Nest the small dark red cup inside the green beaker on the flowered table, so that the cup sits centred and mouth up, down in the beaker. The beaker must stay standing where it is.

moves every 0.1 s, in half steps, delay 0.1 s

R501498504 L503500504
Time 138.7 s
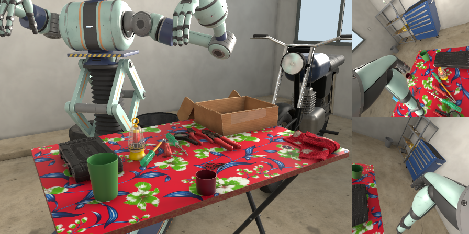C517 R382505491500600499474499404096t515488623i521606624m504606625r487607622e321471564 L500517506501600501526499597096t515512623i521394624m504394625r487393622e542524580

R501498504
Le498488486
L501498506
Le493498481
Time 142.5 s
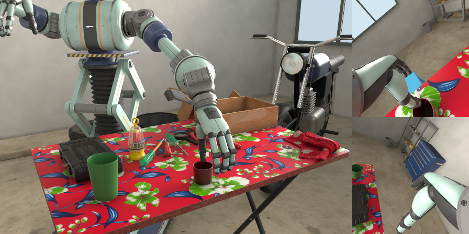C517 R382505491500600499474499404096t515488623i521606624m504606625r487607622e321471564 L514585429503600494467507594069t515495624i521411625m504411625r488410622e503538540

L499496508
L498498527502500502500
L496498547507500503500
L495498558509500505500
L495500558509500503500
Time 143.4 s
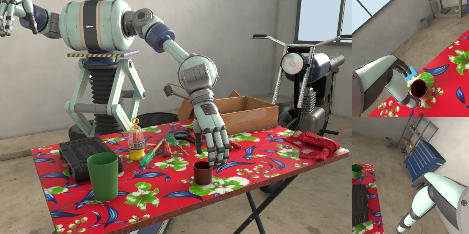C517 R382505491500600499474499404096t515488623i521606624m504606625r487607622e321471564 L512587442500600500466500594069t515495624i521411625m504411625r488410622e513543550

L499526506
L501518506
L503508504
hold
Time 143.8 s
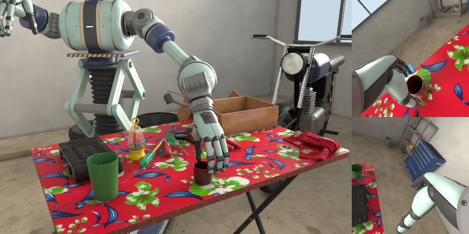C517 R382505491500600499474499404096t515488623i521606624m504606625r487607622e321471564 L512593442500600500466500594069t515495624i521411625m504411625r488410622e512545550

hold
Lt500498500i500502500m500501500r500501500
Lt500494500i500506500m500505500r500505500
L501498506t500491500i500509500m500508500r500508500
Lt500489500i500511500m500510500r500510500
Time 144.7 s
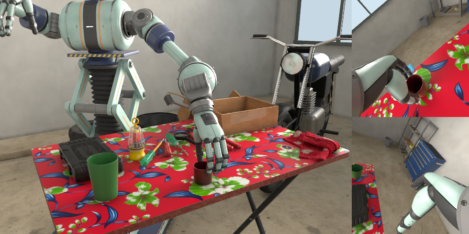C517 R382505491500600499474499404096t515488623i521606624m504606625r487607622e321471564 L512593442500600500466500594049t515486624i521422625m504421625r488421622e512545550

Lt501490499i500505500m500501500
Lt501489499m500502500
Lt501489498i500509499m500504499r500502500
Li500511499r500503500
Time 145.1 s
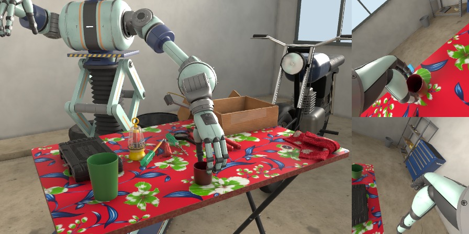C517 R382505491500600499474499404096t515488623i521606624m504606625r487607622e321471564 L512593442500600500466500594046t515483624i521421626m504423625r488426622e512545550

Lm500503500r500503500
hold
Lt501490499r500501500
hold
hold
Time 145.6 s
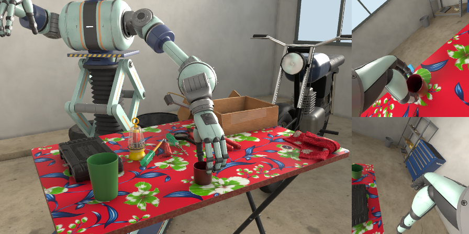C517 R382505491500600499474499404096t515488623i521606624m504606625r487607622e321471564 L512593442500600500466500594044t515483624i522422626m504426625r488429622e512545550

hold
Lt501491499i499508499
L501500506t501492499
Li499507499m500499500
Lt502493499
hold
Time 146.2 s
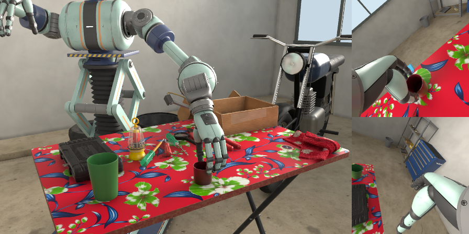C517 R382505491500600499474499404096t515488623i521606624m504606625r487607622e321471564 L512593442500600500466500594044t515483624i521422626m504425625r488429622e512545550

L501492506t502491499i499509499m500501500
L501476506t501489499i500510499
L499454504t501488499m500502500r500501500
L494432503
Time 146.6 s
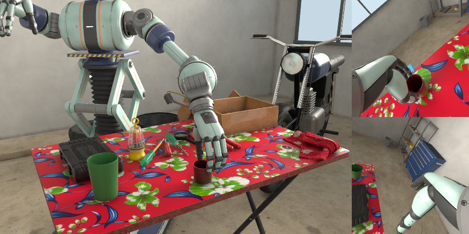C517 R382505491500600499474499404096t515488623i521606624m504606625r487607622e321471564 L512590442500600500466500594044t516483624i521422626m504426625r488429622e513544550

L484418501500504500500t500490499e489468469
L467408495500508500500t500493499i499508499
L447408488500512500500t500494499i499507499m500499500
L424424482500514502500t501496499i499506499
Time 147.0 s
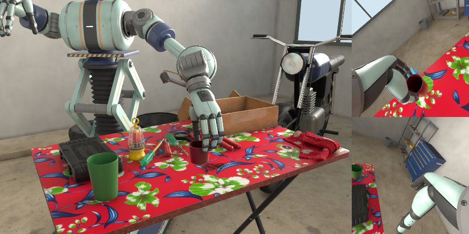C517 R383505491500600499474499404096t515488623i521606624m504606625r487607622e321471564 L507573441500600500469500595044t515483625i521422626m504426625r488430622e513538547

L409440478500514502500
L401456476500512500500t501494499i500507499
L397470474500512500500t501488499i500509499m500502500
L393480475500514500500t501487499
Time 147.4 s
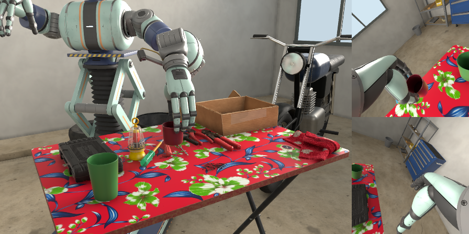C517 R382505491500600499474499404096t515488623i521606624m504606625r487607622e321471564 L488561435500600500479500598045t515484624i521423626m504425625r488430622e502535538

L391488475500514500500i500510499
L391496475498512500500t501490499i500509499
L399504476498510500500t500493499i500508499
L414512482500508502500t500495499i499507499m500500499
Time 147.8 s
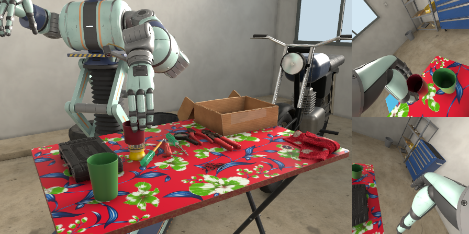C517 R382505491500600499474499404096t515488623i521606624m504606625r487607622e321471564 L465559429500600500488500599044t516483625i521422626m504426625r488430622e487533530

L435518488500506502500t500496500i499506499m500499500
L459520495
L480518499t501492499i500507499
L492508503t501489499i500508499m500501500
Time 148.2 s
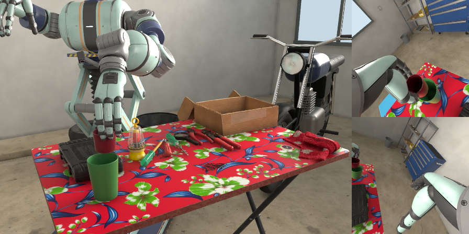C517 R382505491500600499474499404096t515488623i521606624m504606625r487607622e321471564 L452563426500600500492500600045t515485625i521423625m504426625r488430622e479532528

Lt501490499
Lt501491499i500507499
Lt501493499
Lt500494499i500506499
Lt500495499m500499500
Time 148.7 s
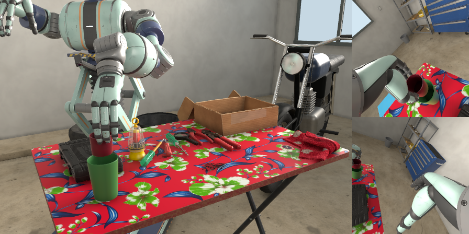C517 R382505491500600499474499404096t515488623i521606624m504606625r487607622e321471564 L451564425500600500492500600044t515484625i521423626m504426625r488430622e479533528

L503498504
Lt501492499i500507499m500500499
Lt502488499i500509499m500502500
Lt502487499m500502500
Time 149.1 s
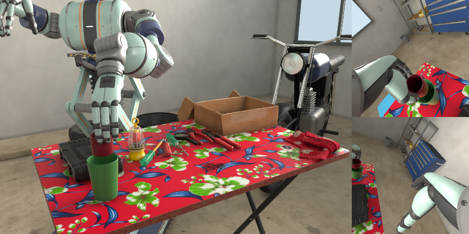C517 R382505491500600499474499404096t515488623i521606624m504606625r487607622e321471564 L452564425500600500492500600044t515484624i521423625m504426625r488430622e479532528

hold
Lt501491499i499509499
L501508506t500493499i499507499m500500499
L499522508t500495499m500499500
L499534508t500496499i500506499
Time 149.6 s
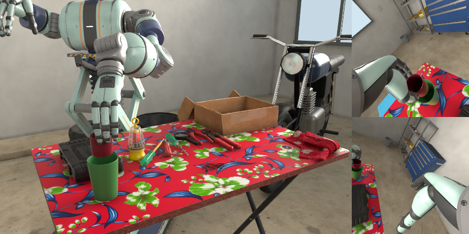C517 R382505491500600499474499404096t515488623i521606624m504606625r487607622e321471564 L452566425500600500492500600044t515483625i521422626m504426625r488430622e479533528

L501538506t501495499
L501534506t501490499i500508499m500501500
L501528506t501487499i499509499m500502500
L501520506
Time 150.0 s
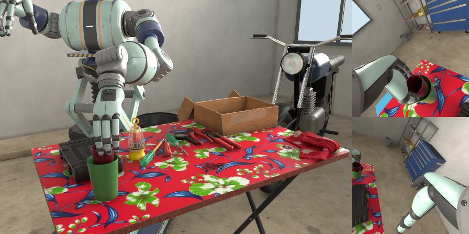C517 R382505491500600499474499404096t515488623i521606624m504606625r487607622e321471564 L451573425500600500492500600044t515484624i521423625m504426625r488430622e478536530

L501512506
Lt501492499i500508499
Lt501494499i500507499m500500499
Lt501495499
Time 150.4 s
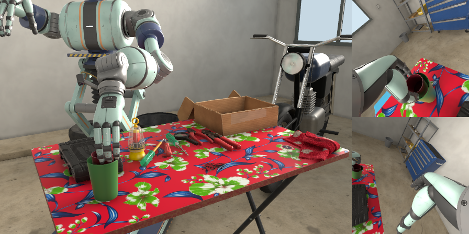C517 R382505491500600499474499404096t515488623i521606624m504606625r487607622e321471564 L451576425500600500492500600044t515483625i521422625m504427625r488430622e478537530

Lt501496499i500506499m500499500
Li500505500
Lt500498500i500501500
Lt500499500i500499500
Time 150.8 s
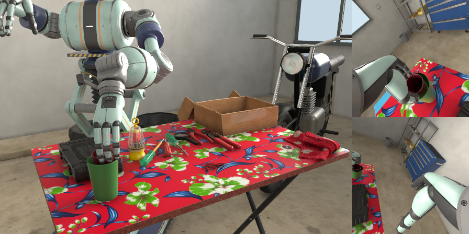C517 R382505491500600499474499404096t515488623i521606624m504606625r487607622e321471564 L451576425500600500492500600045t515484624i521423626m504426625r488430622e478537530

Lt500500501r500499500
L501498506t500501500i500499500m500499500r500498500
Lt500501500i500499500
Lt500503500i500497500m500497500r500497500
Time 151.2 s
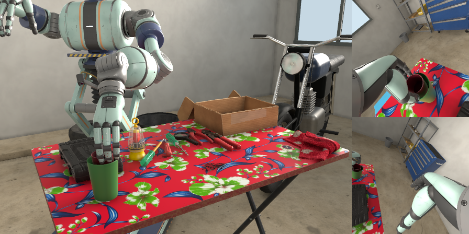C517 R382505491500600499474499404096t515488623i521606624m504606625r487607622e321471564 L452576425500600500492500600047t515485625i521421625m504425625r488429622e478537530

Lt500504500i500496500m500495500r500495500
Lt500503500i500498500m500494500r500492500
Lt500501500r500491500
L501494506
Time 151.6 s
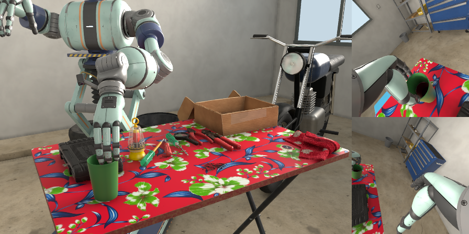C517 R382505491500600499474499404096t515488623i521606624m504606625r487607622e321471564 L452576425500600500492500600055t515489625i521418625m504420625r488422622e478537530

L501478506t500503500i500497500m500495500r500493500
L501456508t500507500i500493500m500492500r500492500
L500434512t500508500i500492500m500492500r500492500
L501418516i500495500
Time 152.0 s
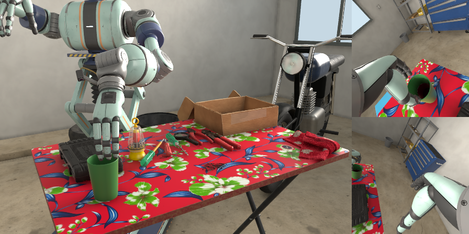C517 R382505491500600499474499404096t515488623i521606624m504606625r487607622e321471564 L452572425500600500492500600062t515491625i521415626m504415625r488414622e479536529

L499418518r500498500e493460483
L499428520
L500446522
L501460518500500500500
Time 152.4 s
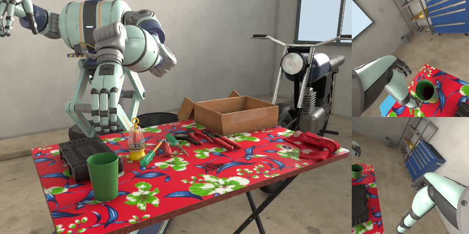C517 R382505491500600499474499404096t515488623i521606624m504606625r487607622e321471564 L451555429500600500492500600072t515497625i521410626m504410625r488409622e482531528

L500480512
hold
hold
L501498504
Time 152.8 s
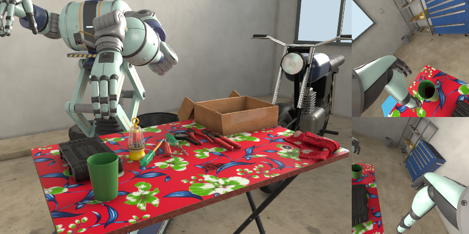C517 R382505491500600499474499404096t515488623i521606624m504606625r487607622e321471564 L451551430500600500492500600072t515497625i521410626m504410625r488409622e483530528

hold
hold
L501498506
hold
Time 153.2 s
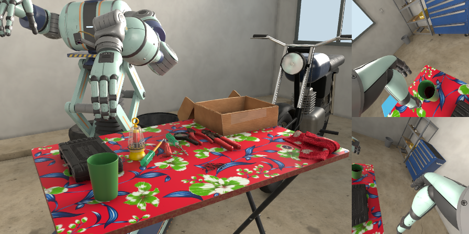C517 R382505491500600499474499404096t515488623i521606624m504606625r487607622e321471564 L451551430500600500492500600072t515497625i521410626m504410625r488409622e483530528

hold
hold
hold
hold
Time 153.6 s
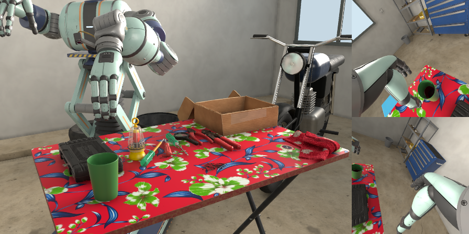C517 R382505491500600499474499404096t515488623i521606624m504606625r487607622e321471564 L451551430500600500492500600072t515497625i521410626m504410625r488409622e483530528

done
